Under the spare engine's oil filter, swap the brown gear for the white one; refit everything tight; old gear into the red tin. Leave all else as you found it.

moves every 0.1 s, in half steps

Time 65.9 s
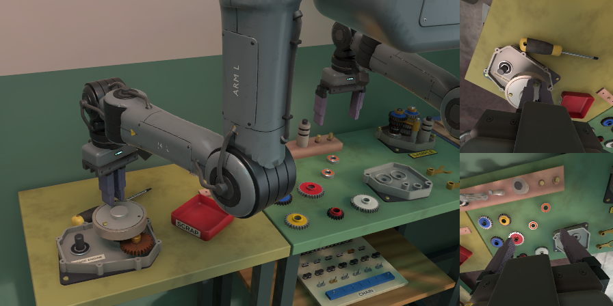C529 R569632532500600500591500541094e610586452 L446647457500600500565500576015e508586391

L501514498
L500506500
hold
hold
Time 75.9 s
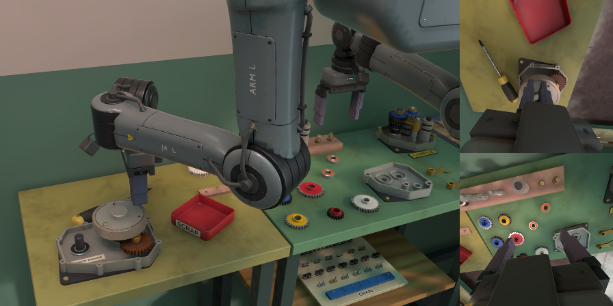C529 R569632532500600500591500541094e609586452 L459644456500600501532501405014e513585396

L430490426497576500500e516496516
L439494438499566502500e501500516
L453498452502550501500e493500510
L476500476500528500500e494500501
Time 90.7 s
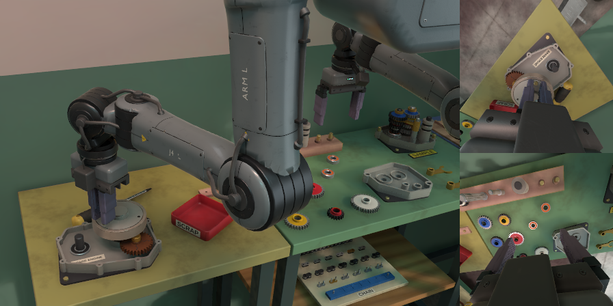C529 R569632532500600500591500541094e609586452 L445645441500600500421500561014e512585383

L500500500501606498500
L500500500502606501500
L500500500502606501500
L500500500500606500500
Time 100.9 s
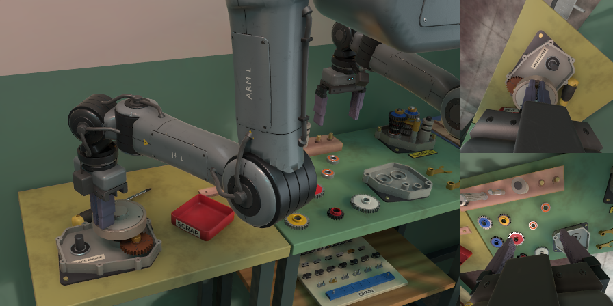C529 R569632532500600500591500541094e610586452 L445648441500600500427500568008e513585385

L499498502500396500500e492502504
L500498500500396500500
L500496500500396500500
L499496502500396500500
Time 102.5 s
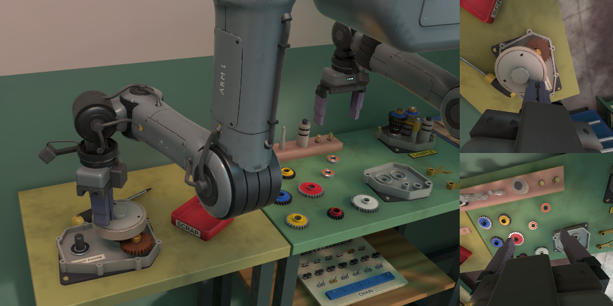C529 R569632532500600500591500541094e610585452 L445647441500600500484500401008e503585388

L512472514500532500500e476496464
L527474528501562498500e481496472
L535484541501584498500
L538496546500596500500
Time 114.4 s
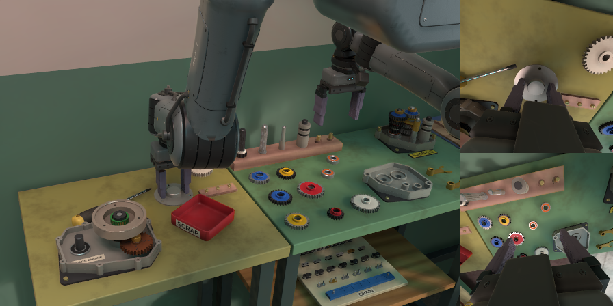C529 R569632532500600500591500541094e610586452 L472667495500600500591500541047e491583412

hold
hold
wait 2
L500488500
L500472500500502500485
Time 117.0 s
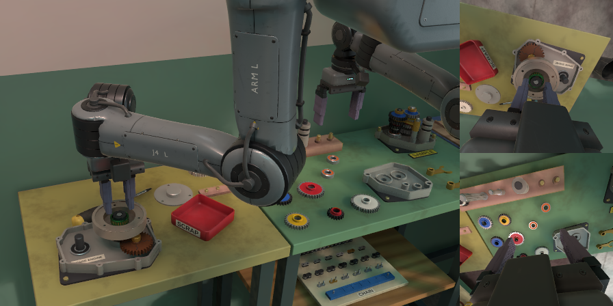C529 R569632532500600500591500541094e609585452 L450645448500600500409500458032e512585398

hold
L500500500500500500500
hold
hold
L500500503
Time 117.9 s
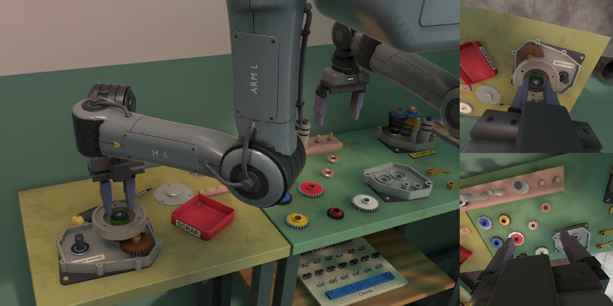C529 R569632532500600500591500541094e610585452 L450645449500600500409500458032e512585397

L500520503
L500522500
L501518498
hold
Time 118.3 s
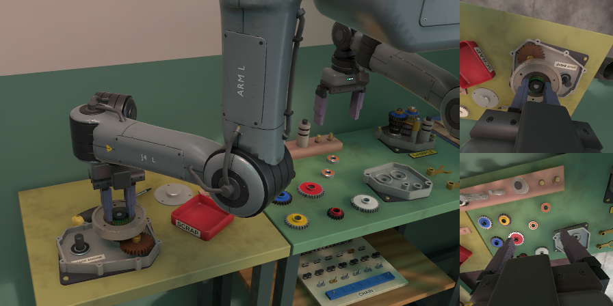C529 R569632532500600500591500541094e610585452 L450649449500600500409500458032e507586392

hold
hold
L500500500500500500468
hold
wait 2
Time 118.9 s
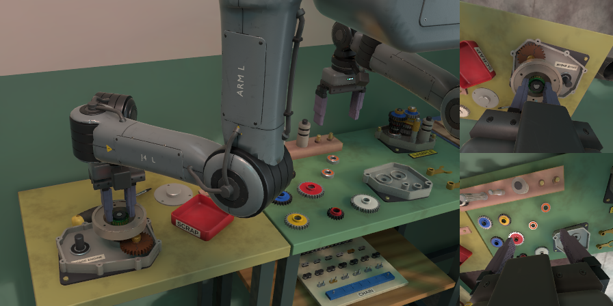C529 R569632532500600500591500541094e610585452 L450649449500600500409500458027e507586392

hold
hold
L500500500500476500500
L500500500500432500500
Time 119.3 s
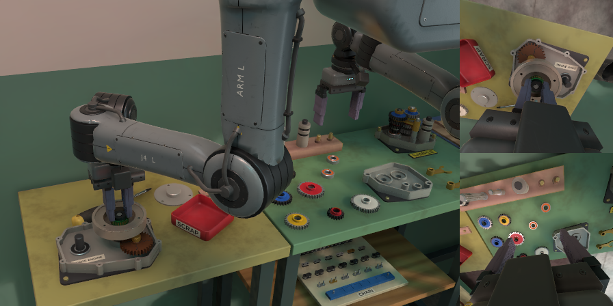C529 R569632532500600500591500541094e610585452 L450649449500600500410500456023e507586391

L500500500500402500500
L502500501500392500500
L502500501500390500500
L502500501500390500500
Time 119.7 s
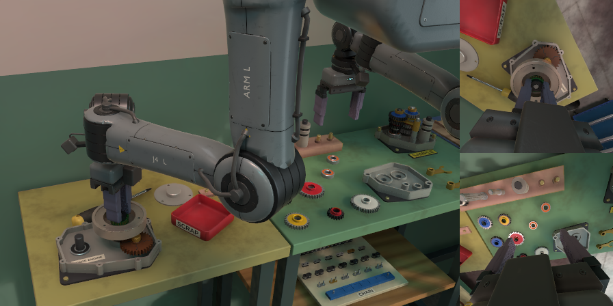C529 R569632532500600500591500541094e610585452 L450649449500600500462500408023e511585388

L502500501500392500500
L502500501500392500500
L500500503500392500500
L500500503500392500500
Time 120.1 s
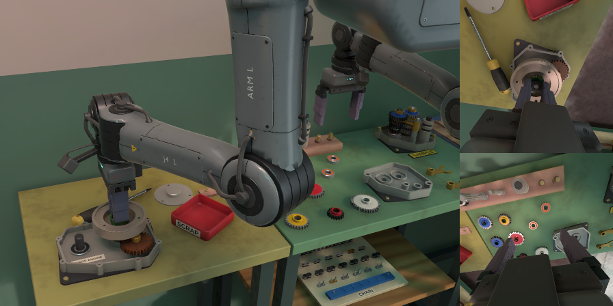C529 R569632532500600500591500541094e610585452 L450649448500600500551500414023e513585386

L500500503500392500500
L500500503500392500500
L500500503500392500500
L500500503502392501500
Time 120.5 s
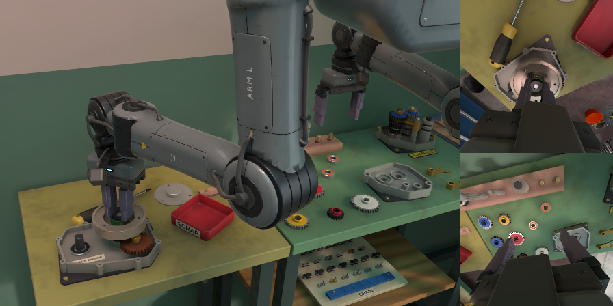C529 R569632532500600500591500541094e610585452 L450649448500600500598500479023e514584384

L500500503502392501500
L499500504500392500500
L499500504500392500500
L499500504502392501500
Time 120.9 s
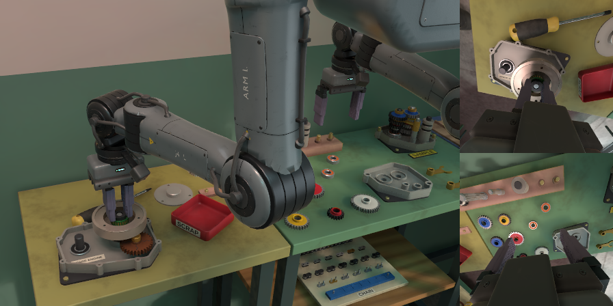C529 R569632532500600500591500541094e610585452 L450649448500600500582500557023e512585384

L499500504502392501500
L498500503500392500500
L498500503500392500500
L498500503502392501500e485504521
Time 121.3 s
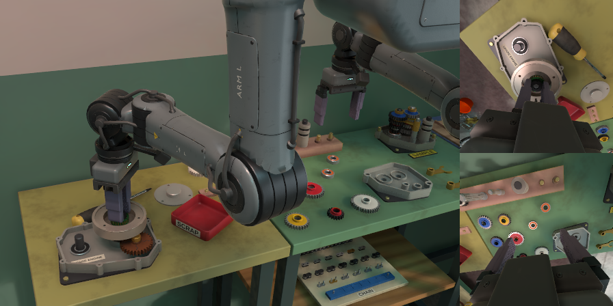C529 R569632532500600500591500541094e610585452 L450649448500600500514500599023e510585386

L498500503502392501500
L499500502500392500500
L499500502500392500500
L499500502500392500500e495500518
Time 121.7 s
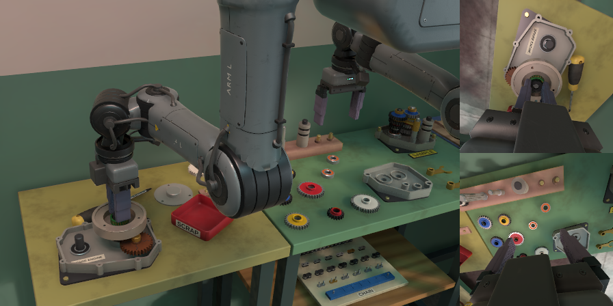C529 R569632532500600500591500541094e610586452 L450649449500600500437500578023e506586391

L499500502500392500500e501500508
L499500502500390500500e502500501
L499500502500392500500e500502500
L500500500500392500500e500502500
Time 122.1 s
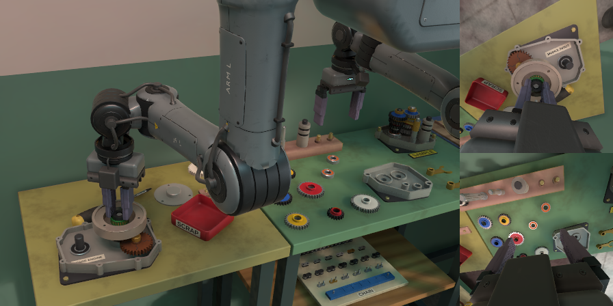C529 R569632532500600500591500541094e610586452 L450649449500600500400500507023e506586391

L500500500500392500500e502500501
L500500500500392500500e499500502
L500500500500392500500e500500500
L502500501500392500500e500500500
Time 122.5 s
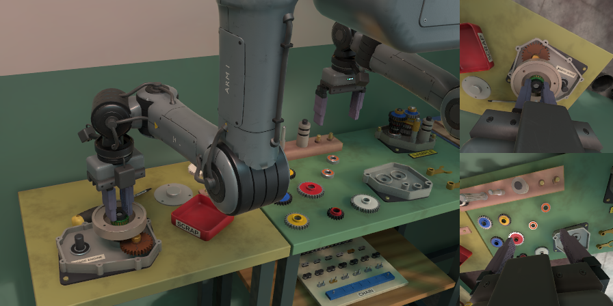C529 R569632532500600500591500541094e610586452 L450649449500600500427500432023e506586392

L502500501500392500500e498500503
L502500501500392500500e494500508
L502500501500416500510
L502500501500460500509
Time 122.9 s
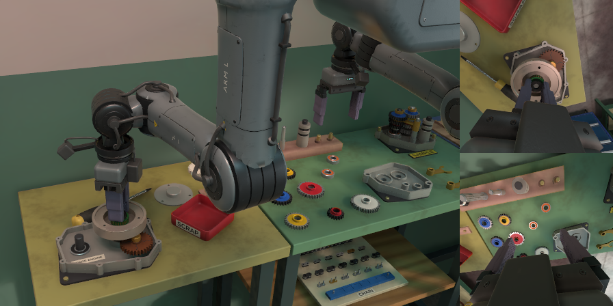C529 R569632532500600500591500541094e610585452 L450649448500600500493500400023e505586393

L502502501500490500500
hold
hold
hold
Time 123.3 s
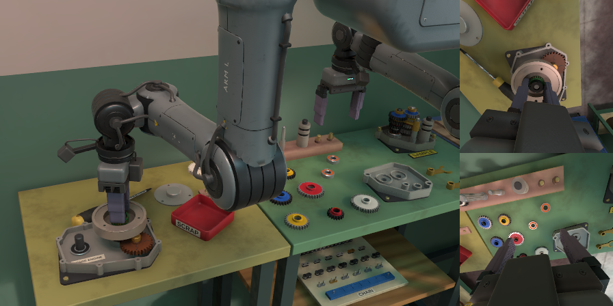C529 R569632532500600500591500541094e610585452 L450649449500600500498500400032e505586394

hold
hold
L500498500500546500500
L500496500500592500500
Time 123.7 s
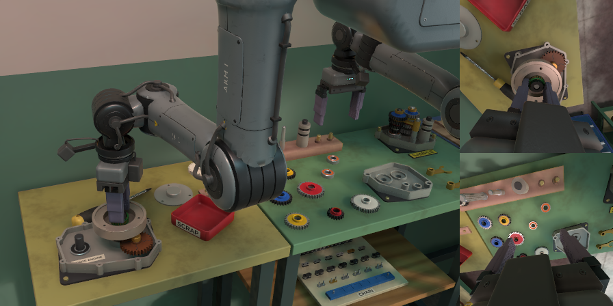C529 R569632532500600500591500541094e610585452 L450649449500600500484500401032e505586393

L498498499500608500500
L498500499500606500500
L500500500500604500500
L502500501500606500500
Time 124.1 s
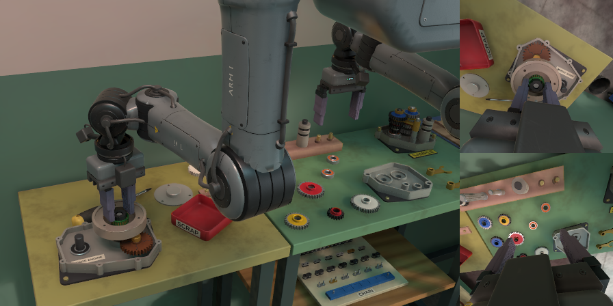C529 R569632532500600500591500541094e610585452 L450649449500600499417500444032e508585388

L500500500503604500500
L500500500501604498500
L500500500500604500500
L499498502502606501500
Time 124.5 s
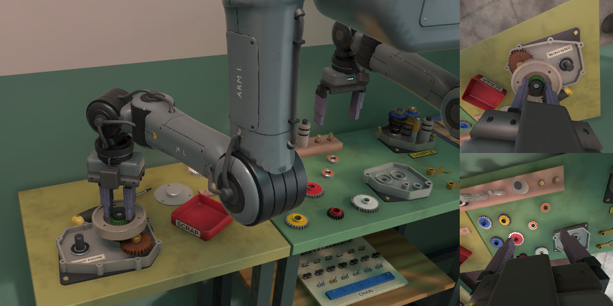C529 R569632532500600500591500541094e610585452 L450649449500600500402500521032e511585385

L500500500502604501500
L501500498500604500500
L500500500500604500500
L499500502500604500500
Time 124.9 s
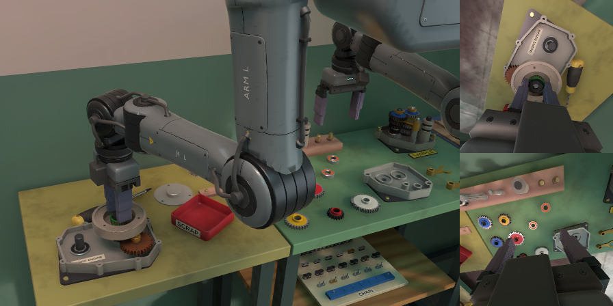C529 R569632532500600500591500541094e610585452 L450649449500600500447500585032e513584384

L500500500500604500500
L500500500500606500500
L500500500500606500500
L502500501500604500500
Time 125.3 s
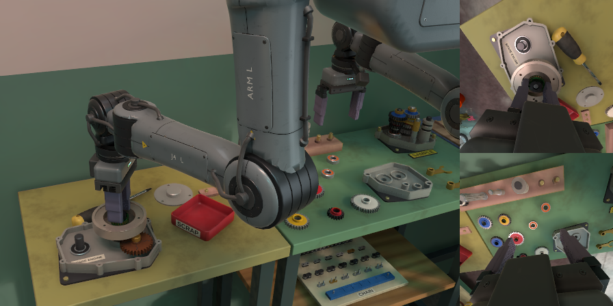C529 R569632532500600500591500541094e610585452 L450649449500600500515500599032e514584385

L500500500500604500500
L500500500500604500500e493504520
L500500500500604500500
L500500500498606499500
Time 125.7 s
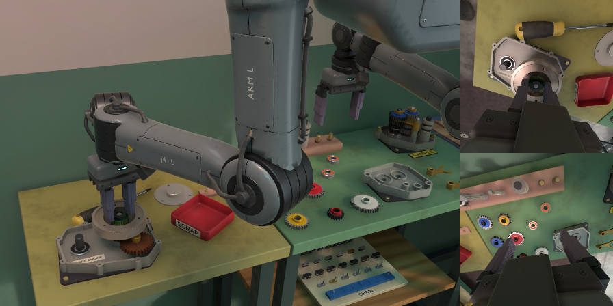C529 R569632532500600500591500541094e610586452 L450649449499600500586500550032e512585387

L500500500498606499500
L500500500500604500500
L500500500500604500500
L500500500500604500500
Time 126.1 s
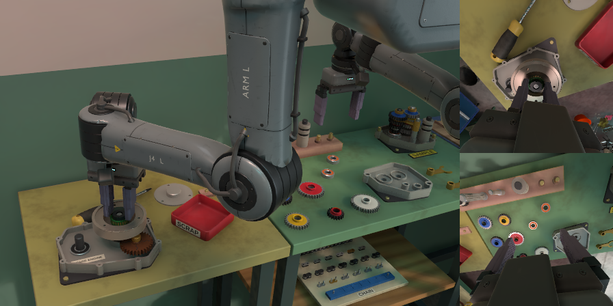C529 R569632532500600500591500541094e609586452 L450649448499600500596501473032e509586390

L499500502500604500500
L500500500498606499500e494500513
L500500500498606499500e504500505
L502500501500604500500e503500502
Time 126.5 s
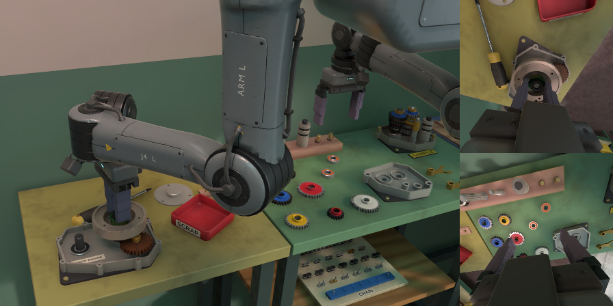C529 R569632532500600500591500541094e609586452 L450649449500600500547500412032e507586393

L500500500500604500500e500500500
L500500500500606500500e500498500
L502500501500606500500e500498500
L500500500500606500500e501500498
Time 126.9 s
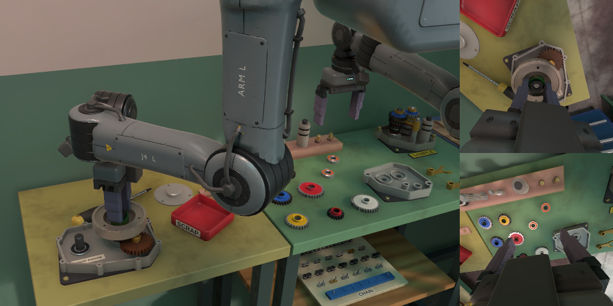C529 R569632532500600500591500541094e610586452 L450649449500600500469500405032e507586393

L500500500500606500500e500500500
L500500500500606500500e500500500
L500500500500604500500e497500500
L500500500500602500500
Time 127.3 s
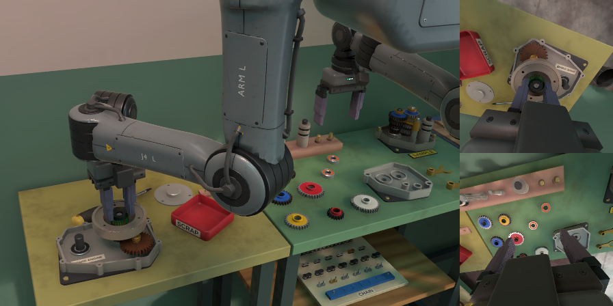C529 R569632532500600500591500541094e610586452 L450649449500600500410500456032e507586393

L500502500500584500500e490500503
L498504499500560500468
L501504498500534500500
hold
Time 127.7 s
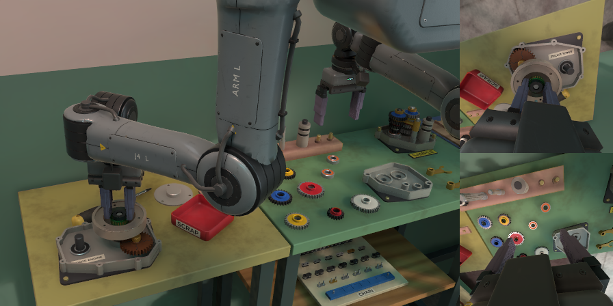C529 R569632532500600500591500541094e610586452 L450649449500600500400500502032e504586393

hold
hold
hold
hold
hold
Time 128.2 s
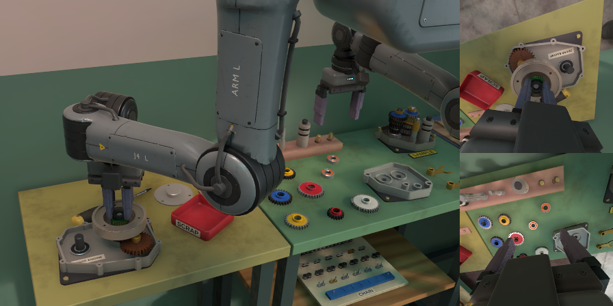C529 R569632532500600500591500541094e610586452 L450649449500600500400500503023e504586393

L500500500500454500500
L500500500500408500500
L500500500500392500500
L500500500500390500500
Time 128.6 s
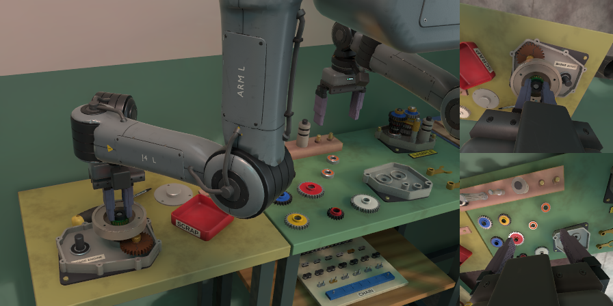C529 R569632532500600500591500541094e610586452 L450649449500600500413500450023e508586391

L500500500500390500500
L500500500501392498500
L502498501500392500500
L502498501500392500500
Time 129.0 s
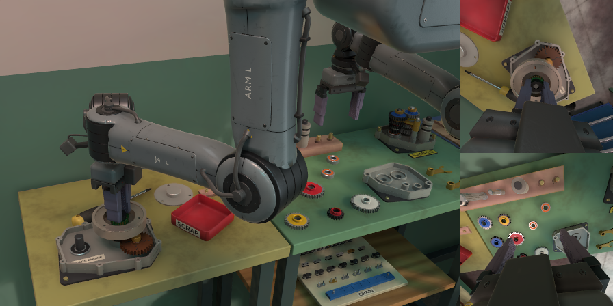C529 R569632532500600500591500541094e610586452 L450649449500600500478500403023e511585388

L502498501500392500500
L502498501500392500500
L502498501500390500500
L500498503500392500500
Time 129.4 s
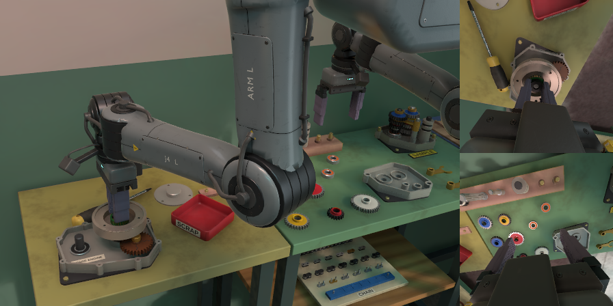C529 R569632532500600500591500541094e609586452 L450649448500600500557500418023e513585386

L500498503502392501500
L500498503502392501500
L500500503500392500500
L500500503500392500500
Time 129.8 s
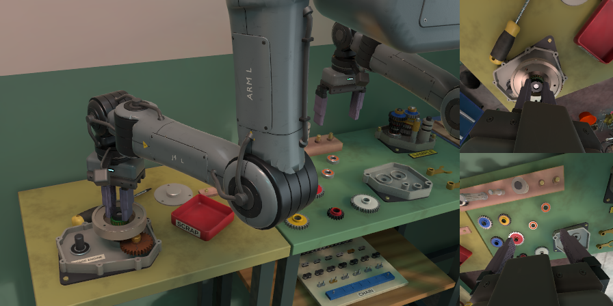C529 R569632532500600500591500541094e610586452 L450649448500600499599500486023e513585384

L500500503502392501500
L500500503502392501500
L499500504500392500500
L498500503500392500500
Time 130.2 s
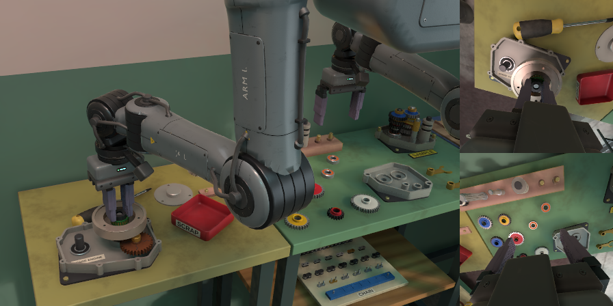C529 R569632532500600500591500541094e610586452 L450649448500600500577500564023e512585384

L498500503502392501500
L498500503502392501500e486502517
L499500502500392500500
L499498502500392500500
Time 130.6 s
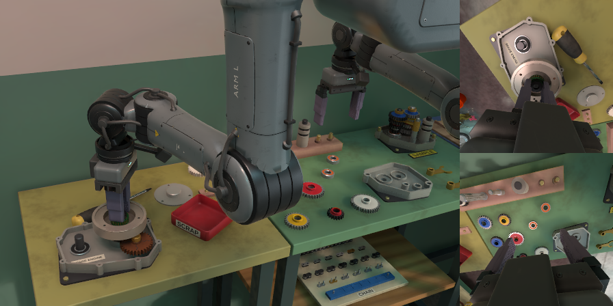C529 R569632532500600500591500541094e610586452 L450649448500600500505500600023e509585387

L499498502502392501500
L497500500500392500500
L497500500500392500500
L497500500500392500500e497500508
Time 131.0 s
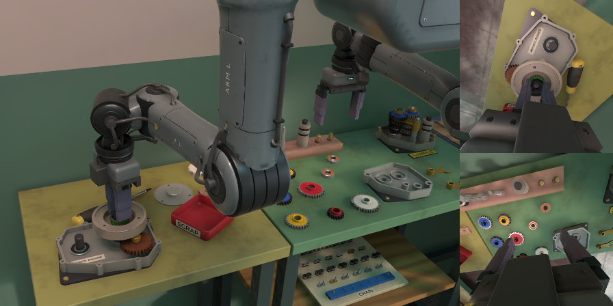C529 R569632532500600500591500541094e610586452 L450649449500600500438500578023e506586391

L497500500500392500500e501500498
L498500499500392500500e500500500
L500500500500392500500e500500500
L500500500500392500500e501498498
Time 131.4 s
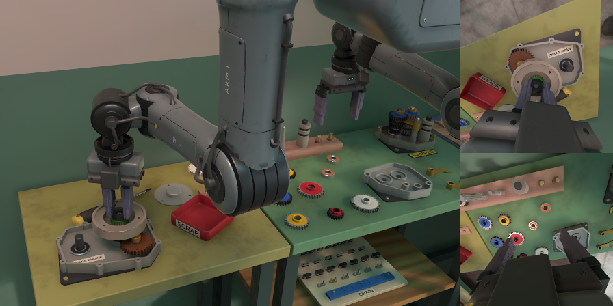C529 R569632532500600500591500541094e610586452 L450649449500600500400500497023e506586391

L500500500500392500500e498500499
L500500500500390500500e498498499
L500500500500390500500e498498499
L500500500500392500500e497498500
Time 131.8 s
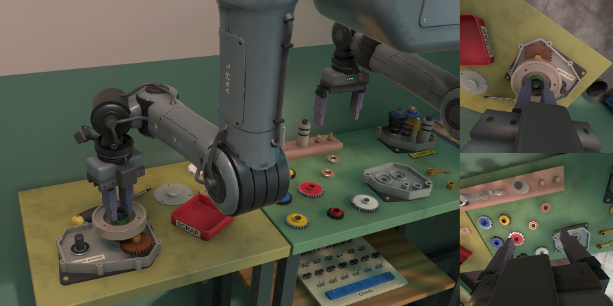C529 R569632532500600500591500541094e609586452 L450649449500600500434500425023e506586391

L500500500500392500500e492500504
L502500501500398500510e491500506
L502500501500438500509
L502500501500478500500
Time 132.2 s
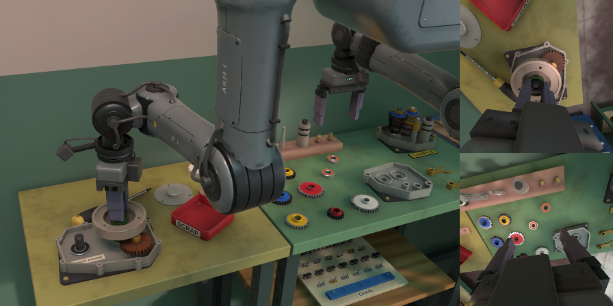C529 R569632532500600500591500541094e609586452 L450649448500600500496500400023e505586392

hold
hold
hold
hold
hold
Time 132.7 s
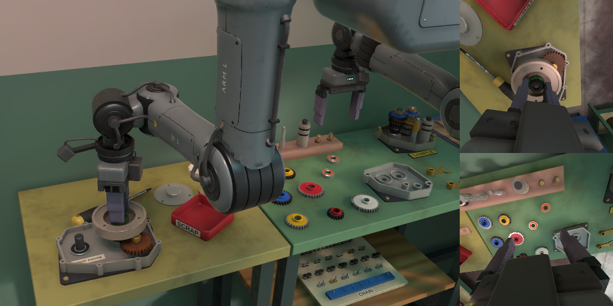C529 R569632532500600500591500541094e609586452 L450649449500600500498500400032e505586392

L500500500500546500500
L500500500500592500500
L500500497500608500500
L498500499500608500500
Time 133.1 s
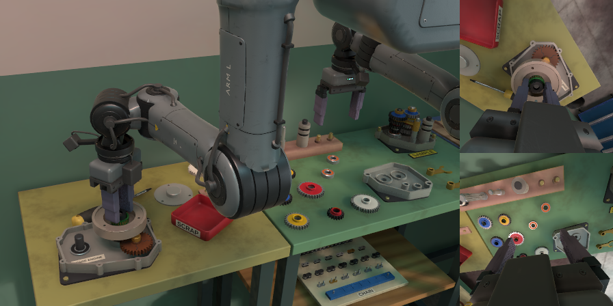C529 R569632532500600500591500541094e609586452 L450649448500600500446500416032e507586389

L500500500500606500500
L502500501500604500500
L500498500500604500500
L500500500500604500500
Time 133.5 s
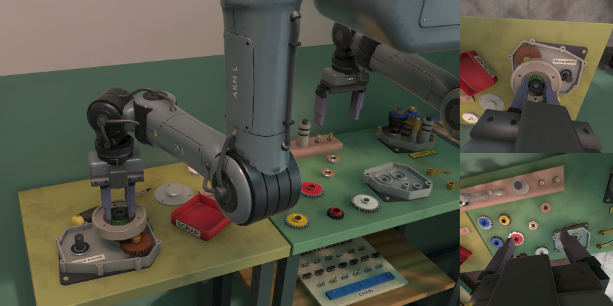C529 R569632532500600500591500541094e609586452 L450649449500600499402500481032e509585386

L500500500503604500500
L500500500501604498500
L501500498500604500500
L500500500500604500500
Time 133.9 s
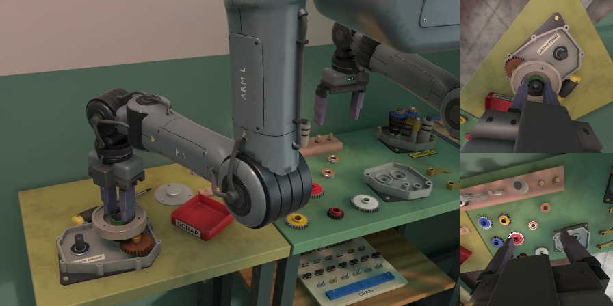C529 R569632532500600500591500541094e609586452 L450649449500600500413500549032e512585384

L502500501500604500500
L499500502500604500500
L500500500500606500500
L500500500501606498500
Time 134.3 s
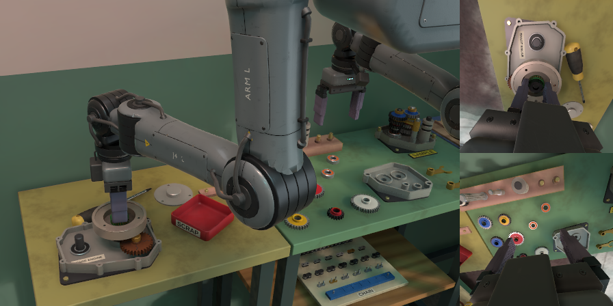C529 R569632532500600500591500541094e609586452 L450649449500600500484500599032e513585384

L500500500501604498500
L500500500500604500500
L500500500500604500500
L498500499500604500500e493502517
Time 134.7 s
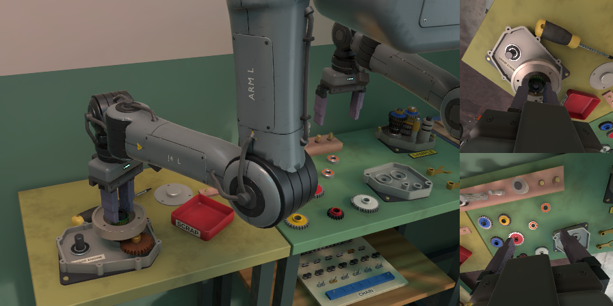C529 R569632532500600500591500541094e609586452 L450649448500600500560500580032e514585386

L500500500500606500500
L500500500500606500500
L500500500500604500500
L500500500500604500500
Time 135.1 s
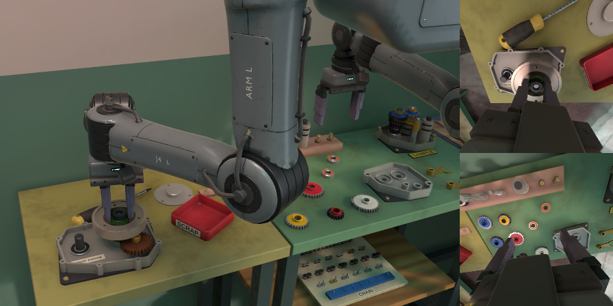C529 R569632532500600500591500541094e609586452 L450649448500600500598500522032e511585389

L500500500500606500500
L500500500500604500500
L500500500498604499500
L502500501498604499500e492500514
